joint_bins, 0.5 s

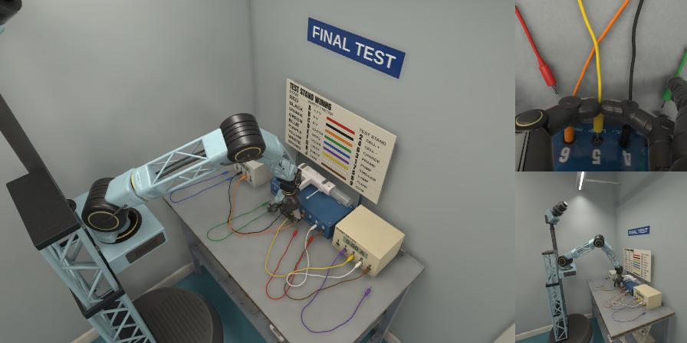R joints 36 61 26 99 -47 31 -71, 708 -184 29, 2 1 -100, -2 100 1, 0, tips 0 -12 158, 30 95 176, 0 8 160, -30 95 176. Torso joints 630. Camera -34 -911 1326, 45 56 -69, 76 -65 -4

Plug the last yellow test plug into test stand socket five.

129 131 130 124 129 130 124 0 128 127 129 128 128 128 128 129 129 128 128 128 128
